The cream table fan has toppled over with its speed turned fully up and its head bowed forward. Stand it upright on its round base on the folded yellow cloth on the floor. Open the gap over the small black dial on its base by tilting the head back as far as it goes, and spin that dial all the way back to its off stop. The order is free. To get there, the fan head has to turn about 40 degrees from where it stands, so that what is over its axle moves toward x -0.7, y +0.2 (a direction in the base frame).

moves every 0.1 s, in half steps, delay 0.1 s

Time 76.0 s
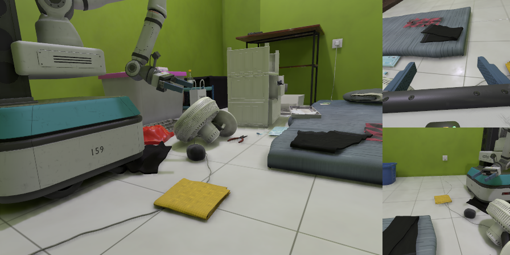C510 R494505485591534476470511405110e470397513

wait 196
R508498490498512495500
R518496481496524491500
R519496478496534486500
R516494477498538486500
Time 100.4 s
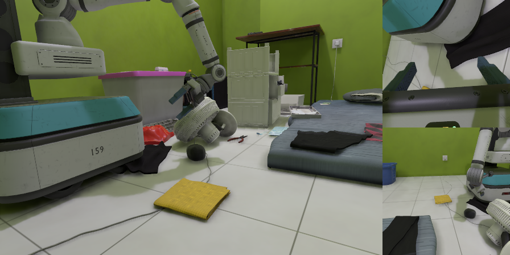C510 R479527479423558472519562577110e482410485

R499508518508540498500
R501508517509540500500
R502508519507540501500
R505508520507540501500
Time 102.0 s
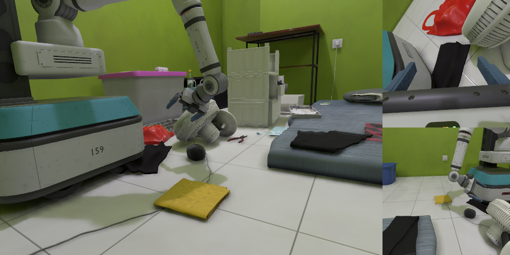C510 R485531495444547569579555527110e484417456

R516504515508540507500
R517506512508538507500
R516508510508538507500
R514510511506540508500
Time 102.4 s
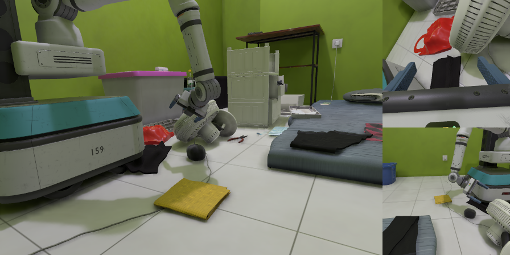C510 R488532498463540584581558508110e483420451

R514510511506540508500
R512514512504540509500
R510518513504540509500
R507522515502538510500
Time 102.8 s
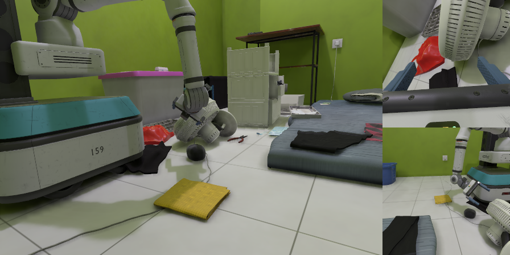C510 R491535500486536592576563487110e483422448

R504524518501536511500
R502526532500526509500
R501526541499516507500
R502518532499508503500
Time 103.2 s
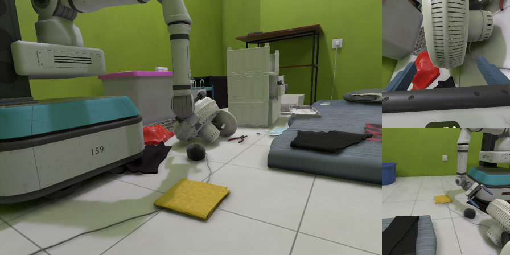C510 R492540505503535594567568472110e483427451

hold
hold
hold
hold
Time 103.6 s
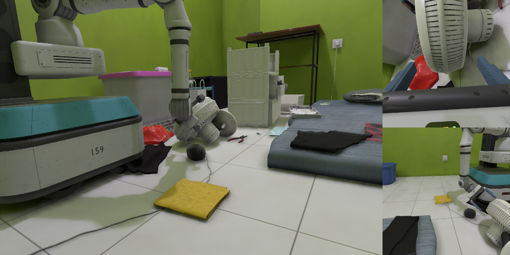C510 R492542508506536593566569470110e484427453

hold
hold
hold
hold
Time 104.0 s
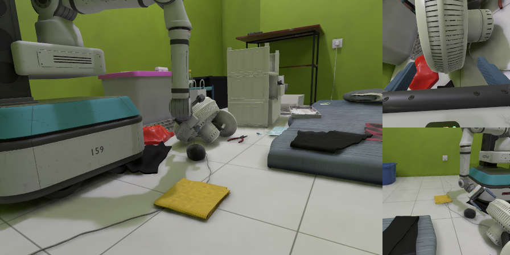C510 R492541508506536593566568470110e484427453

hold
hold
hold
hold
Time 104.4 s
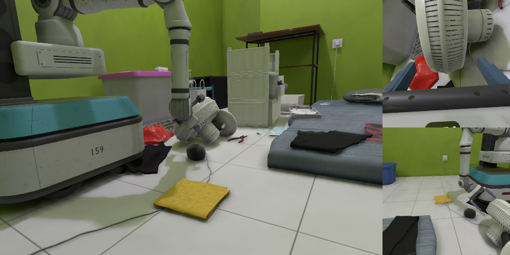C510 R492541508506536593566568470110e484427453

hold
hold
hold
hold
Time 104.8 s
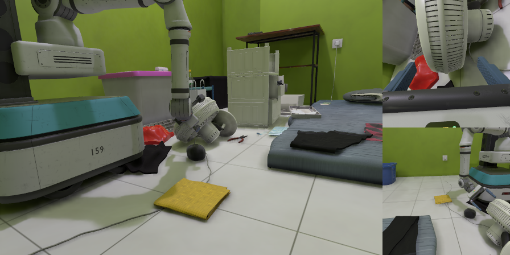C510 R492541508506536593566568470110e484427453

hold
hold
hold
hold
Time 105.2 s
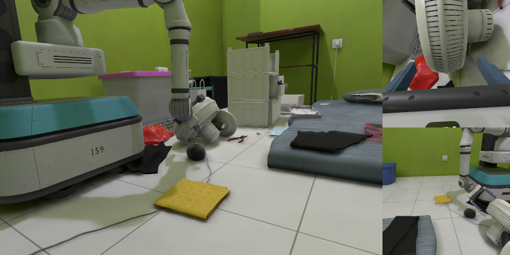C510 R492541508506536593566568470110e484427453

hold
hold
hold
hold
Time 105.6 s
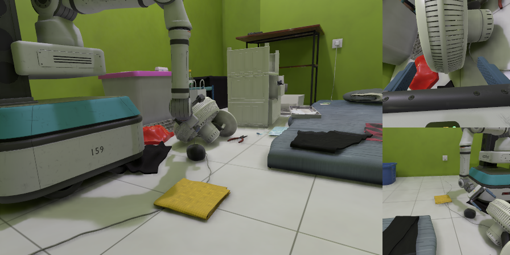C510 R492541508506536593566568470110e484427453

hold
hold
hold
hold
